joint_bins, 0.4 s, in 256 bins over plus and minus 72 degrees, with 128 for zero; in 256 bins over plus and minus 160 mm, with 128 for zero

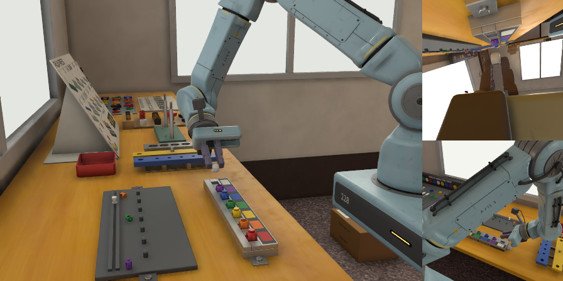R joints 46 48 13 110 16 79 3, 452 -123 65, 0 85 -53, -100 0 0, 13. Torso joints 451. Base. Camera 626 693 321, -20 -95 -24, -98 21 -1

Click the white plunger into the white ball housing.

116 116 120 136 132 104 141 33 128 128 128 128
